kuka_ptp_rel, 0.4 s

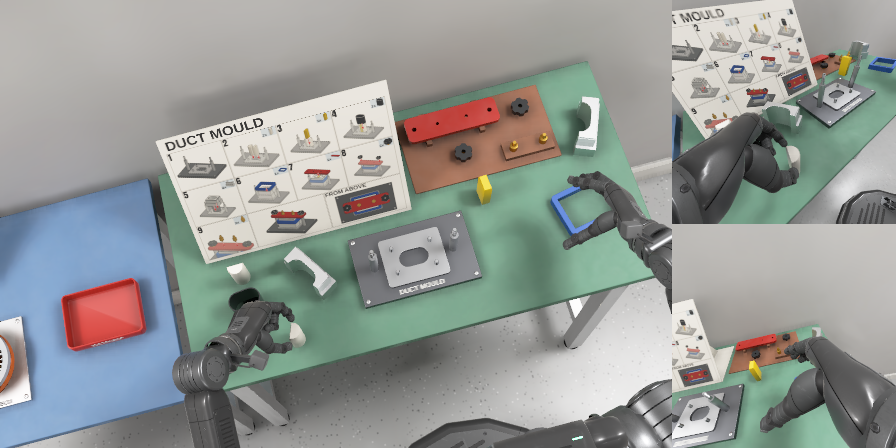R joints -13 28 35 134 48 -74 55, 380 -362 180, 47 57 -67, 77 -64 0, 96, tips 15 -12 123, 21 106 124, 4 106 125, -13 107 122, -28 104 102. L joints 29 33 -20 90 75 -74 -5, 478 168 76, -25 -43 -87, -84 55 -3, 22, tips 15 -20 124, 16 -72 126, 6 -43 74, -10 -40 66, -21 -39 60. Torso joints 364. Base. Camera 45 136 1641, 34 -9 -94, -49 -87 -10

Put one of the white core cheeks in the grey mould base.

L: PTP_REL {A1 -0.61, A2 -0.37, A3 -0.32, A4 -0.03, A5 -0.47, A6 0.72, A7 -0.20}
L: GRIP(12.8)
L: SET_thumb({thumb_x -0.5, thumb_y -3.4, thumb_z 0.0})
L: SET_index({index_x -0.5, index_y 5.7, index_z 0.1})
